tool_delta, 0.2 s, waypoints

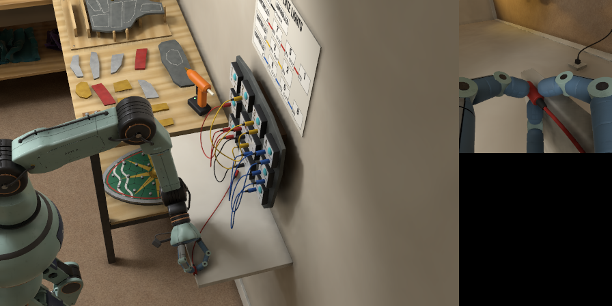R -19 1623 979, 30 50 -81, 41 70 58, 13, tips 0 -16 133, 12 5 134, -13 7 133. Base. Camera 2425, 4 74 67, 100 -5 0

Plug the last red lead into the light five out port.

R500500501500500500487t500505498i495499495m506497497 B500500500
